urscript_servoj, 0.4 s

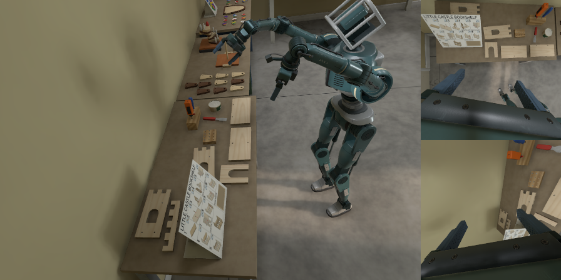R joints 125 24 -100 61 81 -70 -53, 683 -188 616, 79 -7 -61, -61 -7 -79, 110. L joints 137 27 -112 39 125 -101 -19, 565 274 653, 33 -21 -92, -56 -83 -1, 110. Torso joints 495. Base. Camera 951 1250 1386, -5 -73 -68, -96 22 -17
servoj([2.1881, 0.4132, -1.7516, 1.0659, 1.4083, -1.2286, -0.9265]) # right
rq_move(0) # right
servoj([2.3951, 0.4629, -1.9607, 0.6770, 2.1799, -1.7569, -0.3339]) # left
rq_move(0) # left
set_torso([0.495])
set_base([0.000, 0.000, 0.0000])

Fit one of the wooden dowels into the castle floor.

servoj([2.1377, 0.3267, -1.7767, 0.9350, 1.5556, -1.3570, -0.4155]) # right
servoj([2.3949, 0.4652, -1.9607, 0.6820, 2.1800, -1.7548, -0.3321]) # left
